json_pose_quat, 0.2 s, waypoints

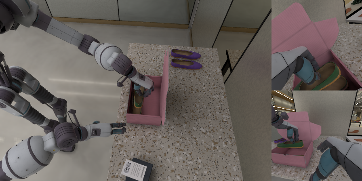R 603 -244 176, 17 57 -81, 99 -11 13, 119, tips 21 -14 152, 30 130 154, 6 130 154. L 763 -35 171, 1 0 -100, -100 0 -1, 6, tips 21 -42 152, 29 -67 154, 5 -69 154. Base. Camera 774 -646 1107, -5 56 -83, 100 9 0
{"right": {"position": [0.603, -0.244, 0.176], "rotation": [0.155, -0.693, -0.650, -0.269], "gripper": 0.119, "thumb": [0.021, -0.014, 0.152], "index": [0.030, 0.130, 0.154], "middle": [0.006, 0.130, 0.154]}, "left": {"position": [0.763, -0.035, 0.171], "rotation": [0.004, -0.707, 0.707, -0.003], "gripper": 0.006, "thumb": [0.021, -0.042, 0.152], "index": [0.029, -0.067, 0.154], "middle": [0.005, -0.069, 0.154]}, "base": [0.000, 0.000, 0.000]}

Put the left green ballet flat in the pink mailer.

{"right": {"rotation": [0.154, -0.693, -0.651, -0.269], "middle": [0.006, 0.130, 0.155]}, "left": {"position": [0.783, -0.034, 0.148], "rotation": [0.045, -0.699, 0.712, -0.037], "gripper": 0.000, "thumb": [0.024, -0.065, 0.144], "index": [0.029, -0.049, 0.146], "middle": [0.006, -0.061, 0.150]}, "base": [0.000, -0.001, 0.000]}
